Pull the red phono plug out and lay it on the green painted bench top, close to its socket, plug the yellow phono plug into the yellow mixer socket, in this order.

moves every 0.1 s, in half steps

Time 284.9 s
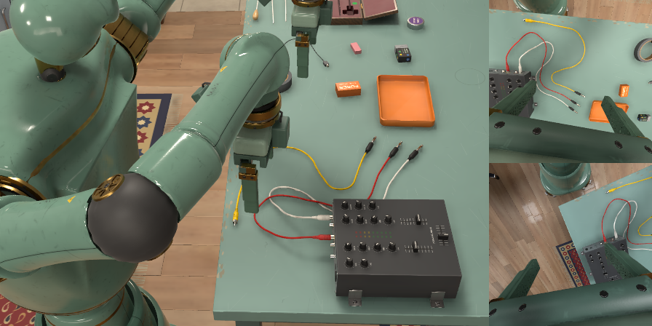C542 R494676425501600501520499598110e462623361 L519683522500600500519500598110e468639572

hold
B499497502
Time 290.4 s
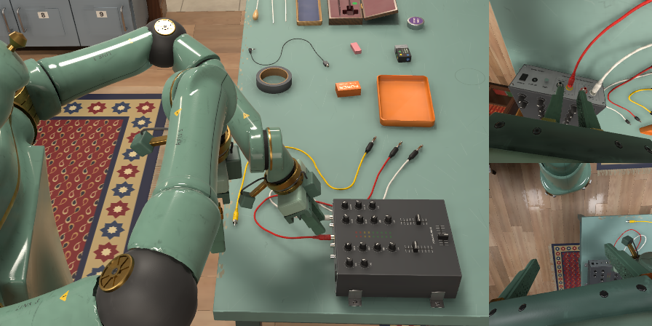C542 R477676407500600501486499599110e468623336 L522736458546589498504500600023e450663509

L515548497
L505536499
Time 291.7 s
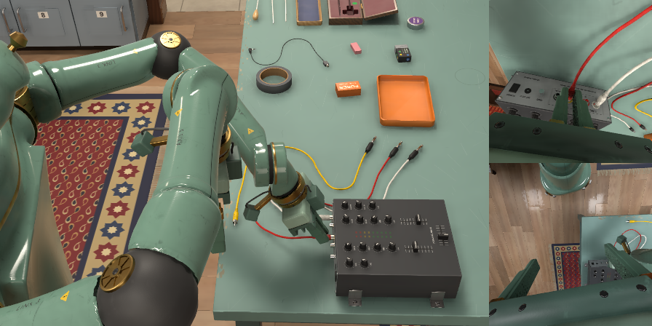C542 R478676407500600501486499599110e468623336 L524744457547588498504500600009e452668507

L469498501
L462498501
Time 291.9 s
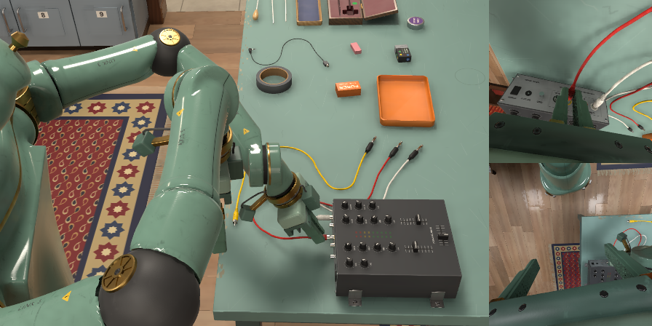C542 R477676407500600501486499599110e468623336 L521744458547588499504500600009e451667508

L463502499
L471508494
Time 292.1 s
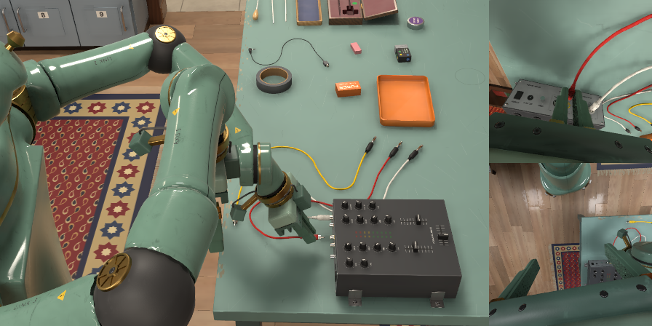C542 R477676407500600501486499599110e468623336 L517744457547588498504500600009e450667509

L472522484
L473530475
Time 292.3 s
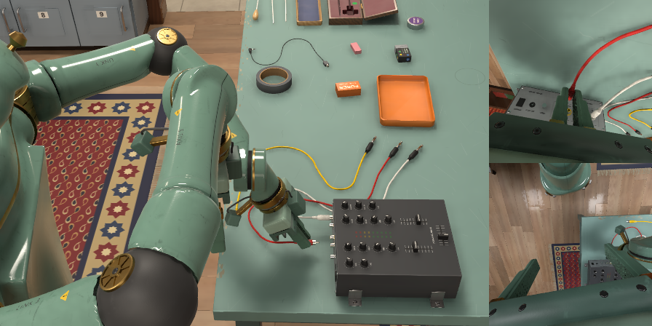C542 R477676407500600501486499599110e468623336 L514747455547588498504500600009e449668509

L479532476
L487530483
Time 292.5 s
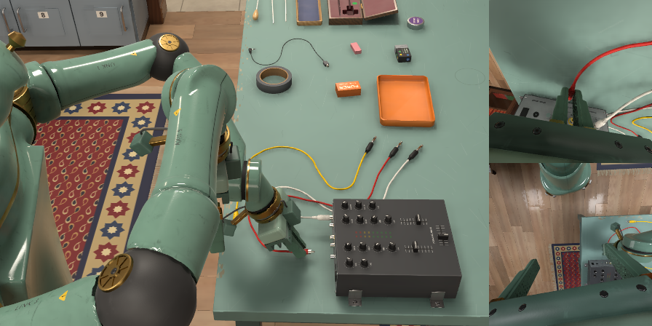C542 R477676407500600501486499599110e468623336 L513750453547588499504500600009e450670508

L493524491
L497518498
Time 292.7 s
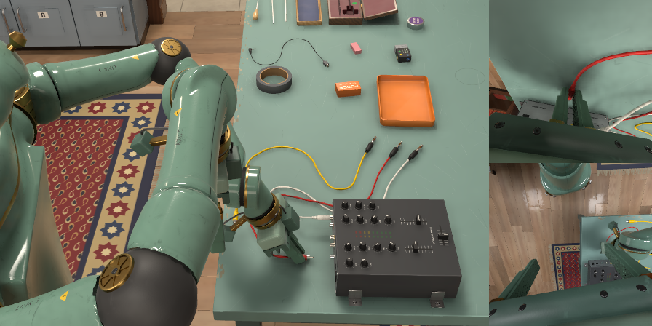C542 R477676407500600501486499599110e468623336 L512753452547588499504500600009e451672507

hold
hold
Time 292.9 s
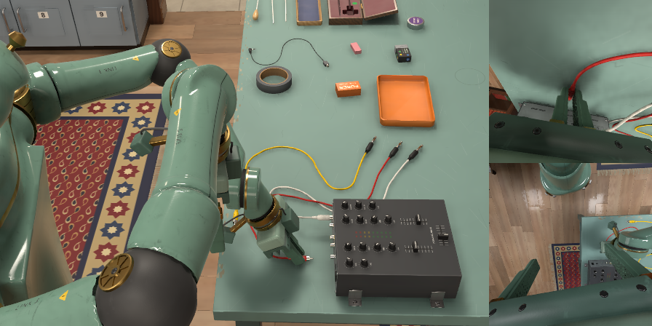C542 R477676407500600501486499599110e468623336 L512753452547588498504500600009e451673507

hold
L500500500500500500515
hold
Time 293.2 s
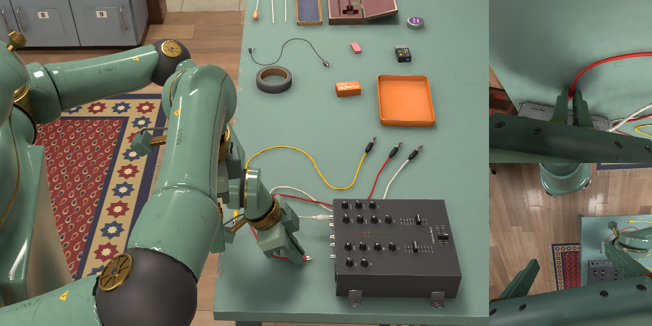C542 R477676407500600501486499599110e468623336 L512753452547588499504500600014e451673507

hold
hold
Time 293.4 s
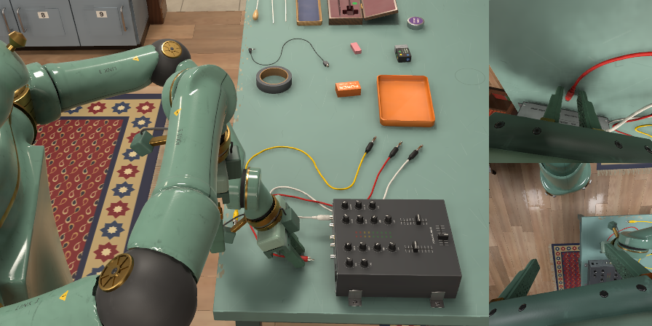C542 R477676407500600501486499599110e468623336 L512754452547588498504500600024e451673507

L498488499
L498468499
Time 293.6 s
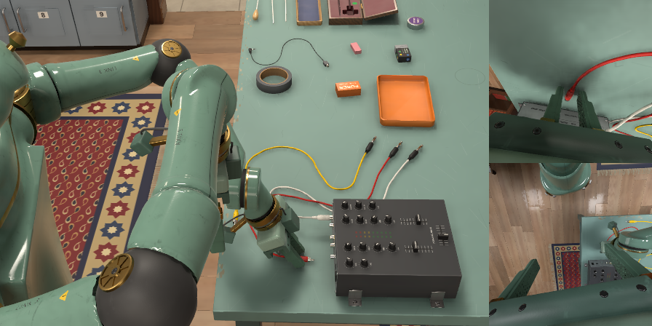C542 R477676407500600501486499599110e468623336 L512753452547588498504500600024e451673507

L492446505e495462513
L480430514e485450526
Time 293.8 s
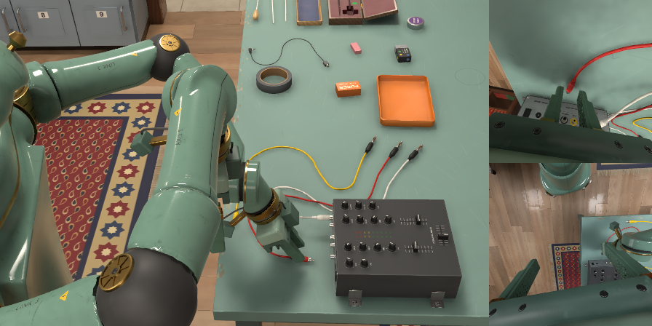C542 R477676407500600501486499599110e468623336 L512749452547588498504500600024e450669509

L466430522500510500506e469454544
L454444531500530500500e452466562
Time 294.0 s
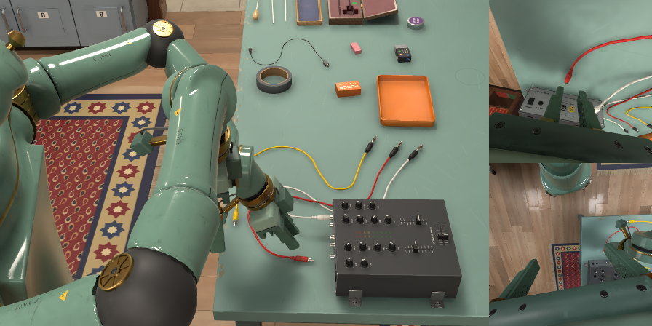C542 R477676407500600501486499599110e468623336 L510742454547588498504500600024e447664513

L452464534500548500511e441478568
L460480532500558500500
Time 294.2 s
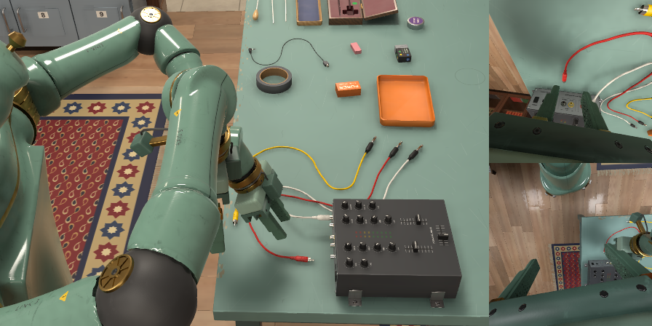C542 R477676407500600501486499599110e468623336 L503736458546588489523500597037e441661520

L468490527500560500504
L470494527500562500500
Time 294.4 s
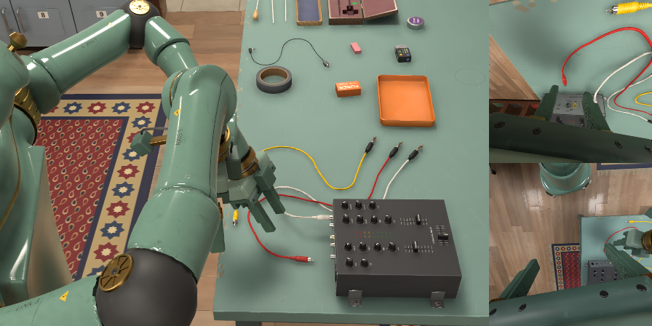C542 R477676407500600501486499599110e468623336 L500735461542588480543500590041e435661525

L469494528500562500500
L467494532498562499500
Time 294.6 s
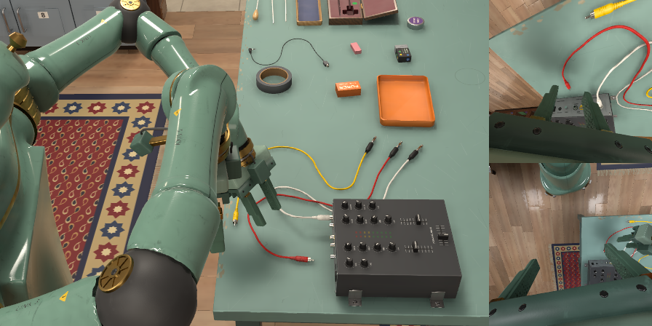C542 R477676407500600501486499599110e468623336 L498735463538588473558500581041e430661529

L466496534499562497503
L464496537501562498500
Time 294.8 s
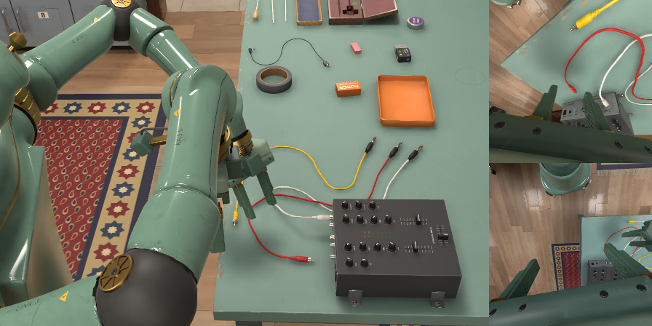C542 R477676407500600501486499599110e468623336 L493734468529588463578500562044e425662532

L462496538502564501500
L460496539502564501500
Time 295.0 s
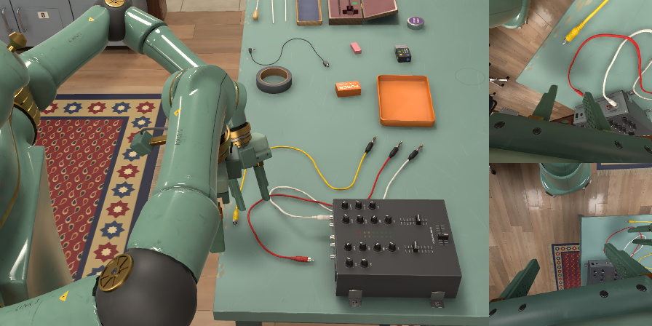C542 R477676407500600501486499599110e468623336 L489734472520588457590500543044e421663534

L460496539500562500500
L462496538500558500500
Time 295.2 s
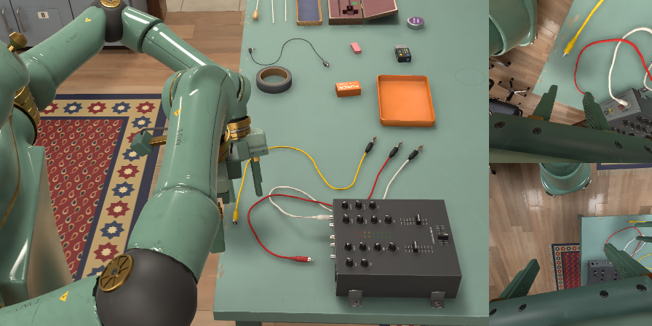C542 R477676407500600501486499599110e468623336 L486733475512588455596500527044e419665536

L467496532500548500500
L474498524502536501500
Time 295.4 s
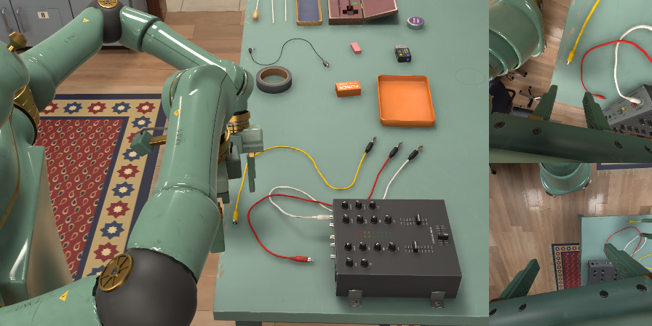C542 R477676407500600501486499599110e468623336 L481732479502588452600500503044e418665536

L484500516502522501500e500494500
hold
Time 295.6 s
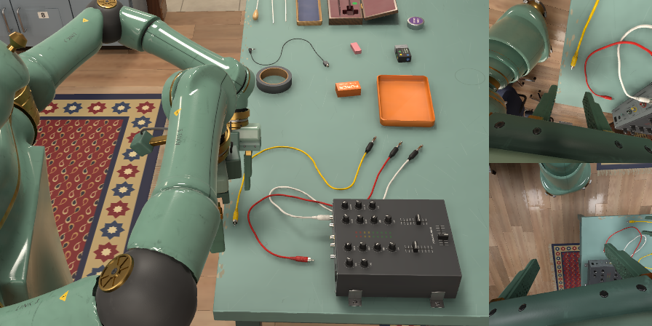C542 R477676407500600501486499599110e468623336 L479732481497588453600500494044e418665536

hold
hold
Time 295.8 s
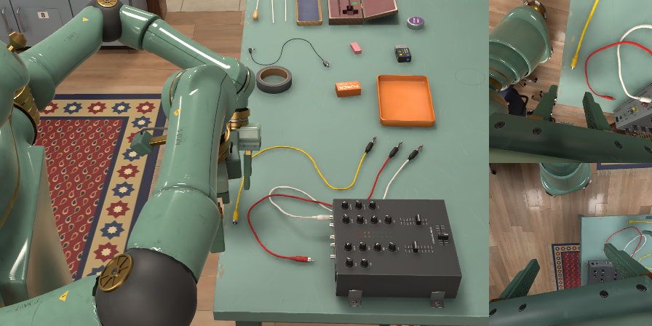C542 R477676407500600501486499599110e468623336 L479733481497588453600500493044e418665536

L497518501500500500489
L497538501501500498481
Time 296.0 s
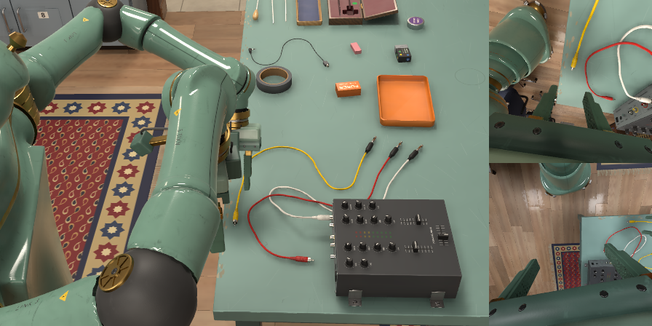C542 R477676407500600501486499599110e468623336 L479734481497588453600500493036e418665536

L497558501
L499568502
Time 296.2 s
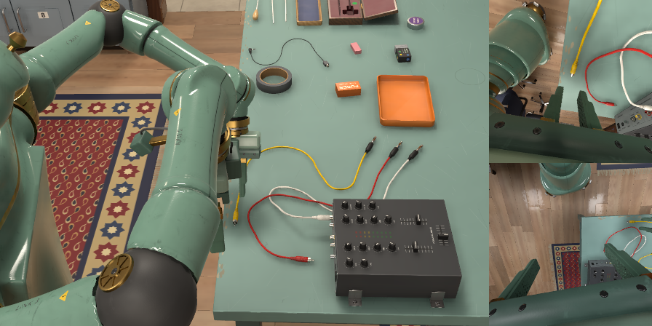C542 R477676407500600501486499599110e468623336 L479738481497588453600500493025e419668536

L499560502
L499540502
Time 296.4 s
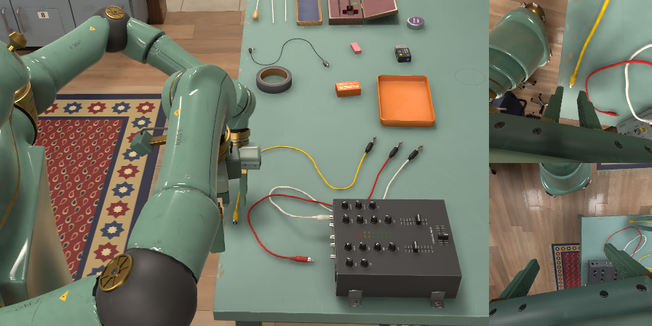C542 R477676407500600501486499599110e468623336 L479747481497588453600500493025e420671535

L499520502
hold
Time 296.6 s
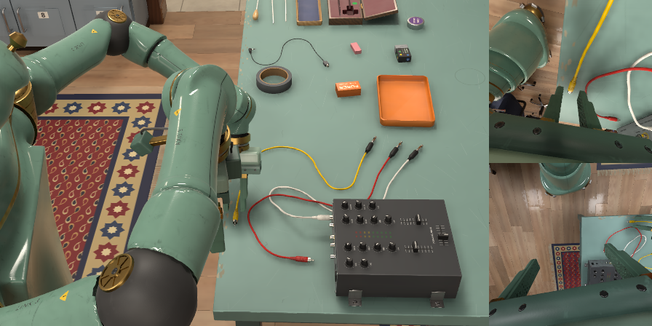C542 R477676407500600501486499599110e468623336 L479749482497588453600500493025e420672535

L498500499
hold
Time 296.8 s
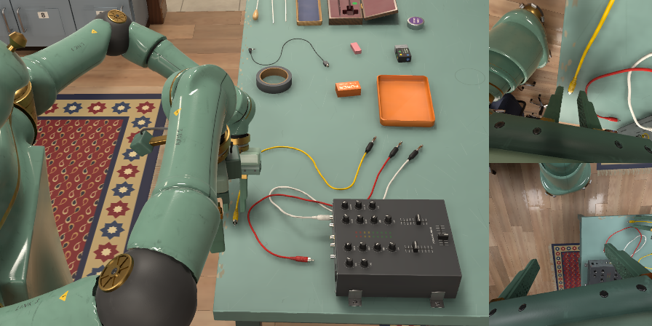C542 R477676407500600501486499599110e468623336 L479749482497588453600500493025e420672535

L498500499502500501497
L500502500502502501497
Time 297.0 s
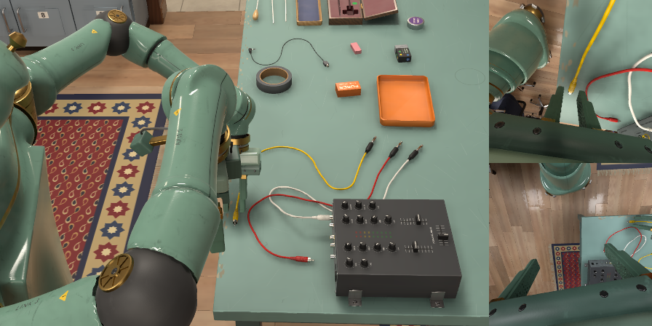C542 R477676407500600501486499599110e468623336 L479750482497589454600500493022e420672535

L500504500
L498506499
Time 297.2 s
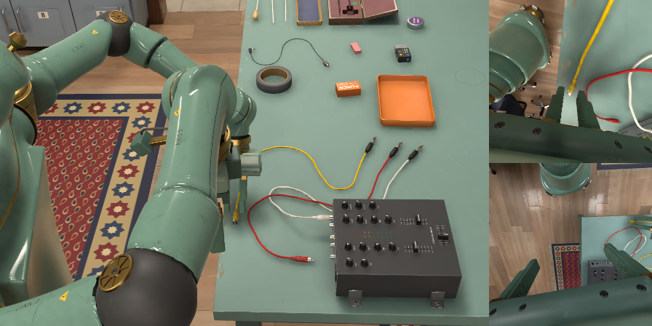C542 R477676407500600501486499599110e468623336 L479750482496589454600501493022e421672534

L498506499500500500497
L501506498
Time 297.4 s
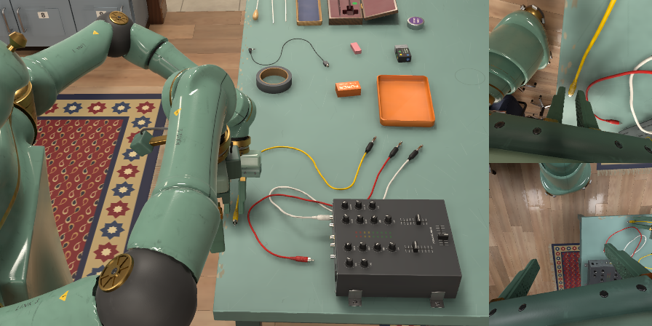C542 R477676407500600501486499599110e468623336 L478751482496589454600501492019e421673534

L501506498
L500506500
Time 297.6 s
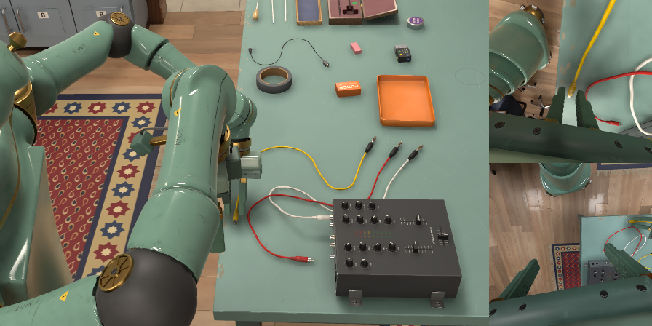C542 R477676407500600501486499599110e468623336 L479752481496589454600501492019e421673534

L500506500
L498506499
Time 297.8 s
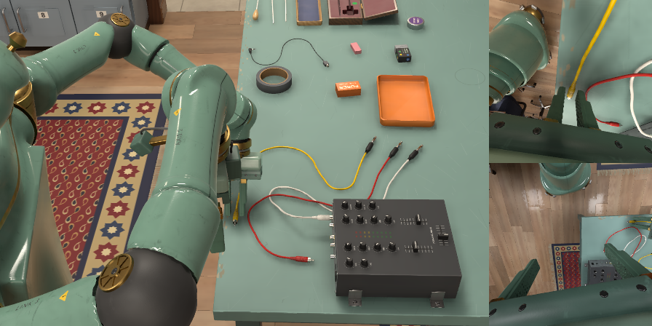C542 R477676407500600501486499599110e468623336 L479753481496589454600501493019e421673534

L498508499
L497506501
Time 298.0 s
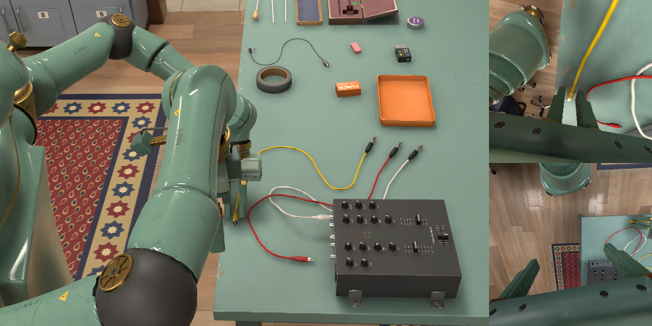C542 R477676407500600501486499599110e468623336 L479754481496589454600501493019e421674534

L500506500
L500506500
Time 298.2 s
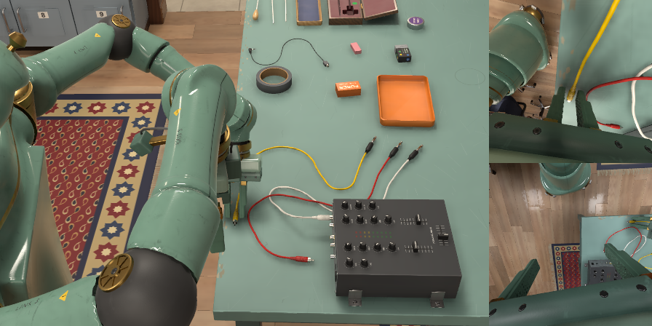C542 R477676407500600501486499599110e468623336 L479754481496589454600501493019e421674534

L498498499
hold
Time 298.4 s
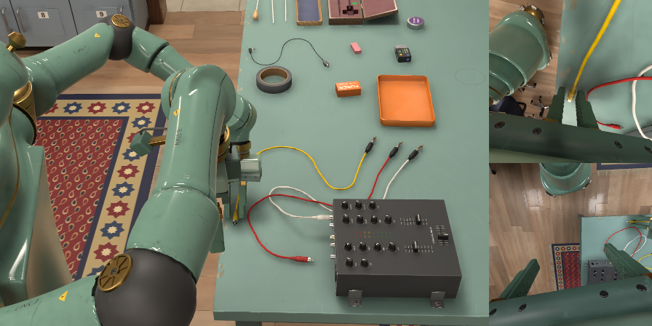C542 R477676407500600501486499599110e468623336 L479754481496589454600501492019e421674534

hold
hold
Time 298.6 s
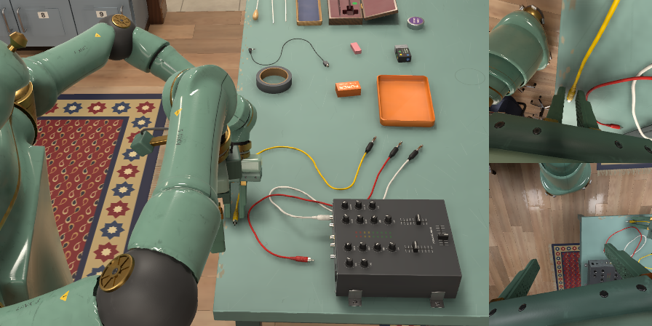C542 R477676407500600501486499599110e468623336 L479754481496589454600501492019e421674534

hold
L500500500
L500500500500500500481
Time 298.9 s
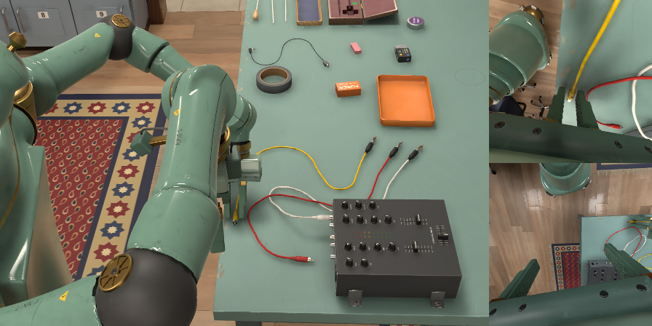C542 R477676407500600501486499599110e468623336 L479754481496589454600501493019e421674534

hold
hold
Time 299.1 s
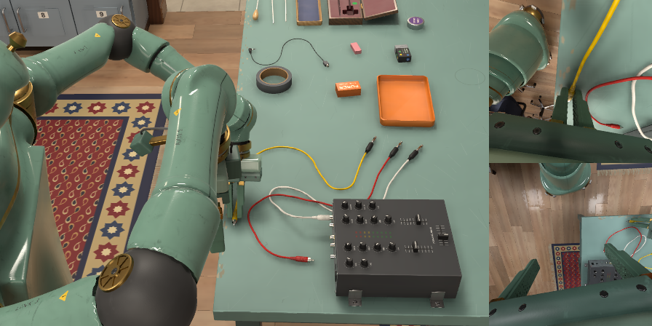C542 R477676407500600501486499599110e468623336 L479754481496589454600501493010e421674534

hold
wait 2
L500496500
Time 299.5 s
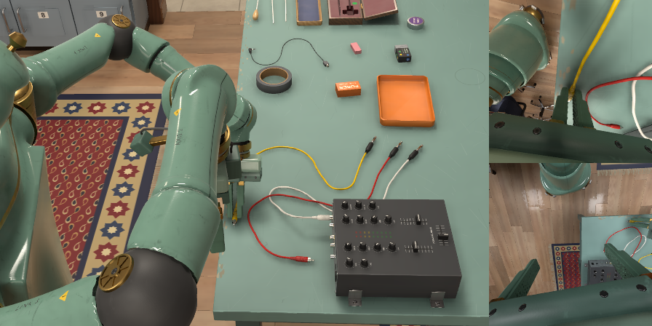C542 R477676407500600501486499599110e468623336 L479754481496589454600501492009e421674534

L498488499
L498478499
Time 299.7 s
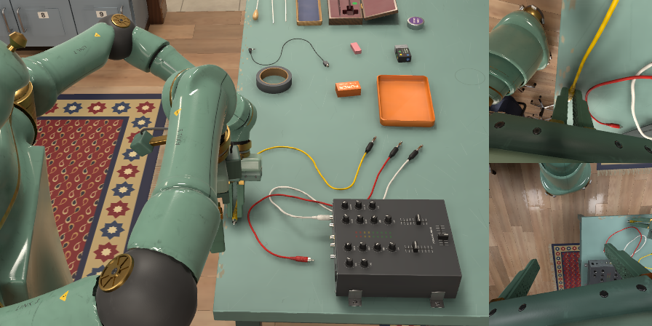C542 R477676407500600501486499599110e468623336 L479753481496589454600501493009e421674534

L498466499
L500458500
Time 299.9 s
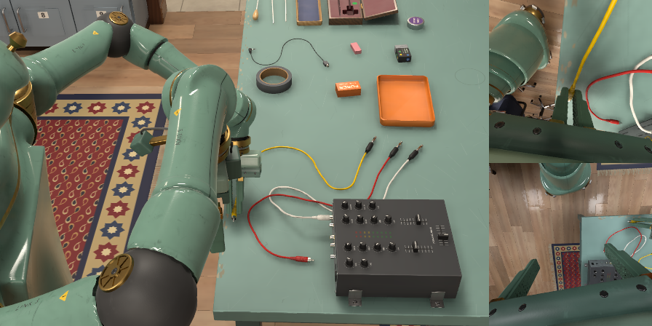C542 R477676407500600501486499599110e468623336 L479750481496589454600500493009e420672534

L500458500
L498464499
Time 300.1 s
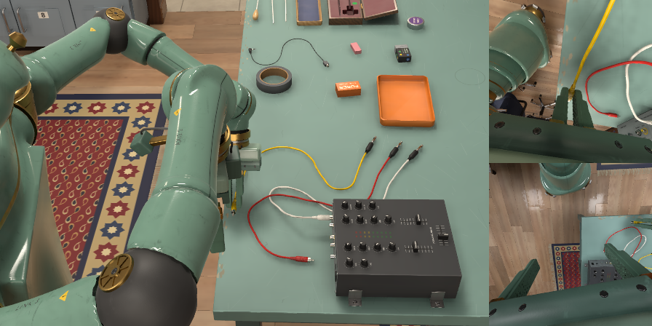C542 R477676407500600501486499599110e468623336 L479745481496589454600500493009e420671535

L498478499
hold
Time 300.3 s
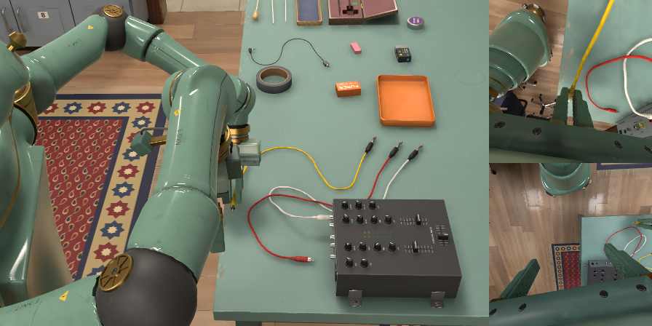C542 R477676407500600501486499599110e468623336 L479743481496589454600500493009e419670535

L500498500
hold
L501498498
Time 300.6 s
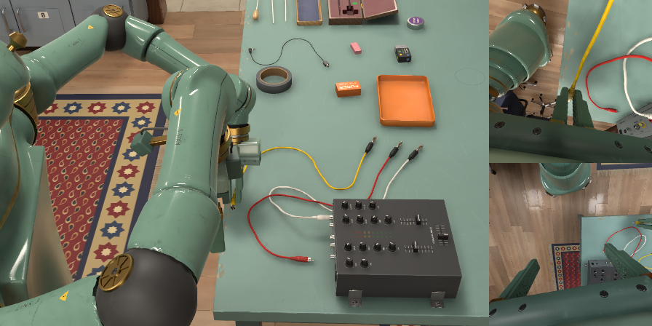C542 R477676407500600501486499599110e468623336 L479742481496589454600501493009e419670535

L509492493500488500500
L520484486500474500500
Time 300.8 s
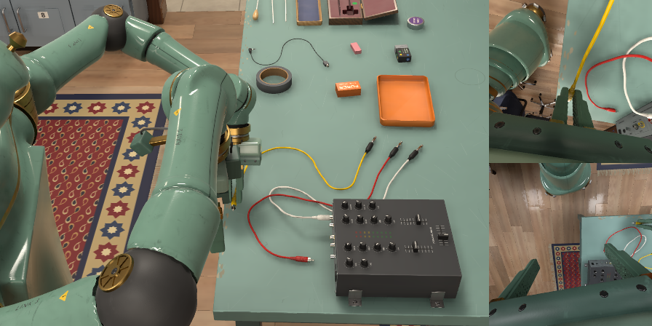C542 R477676407500600501486499599110e468623336 L479742481497589454600501496009e419669535

L535476476498458499500
L545470471499446497500
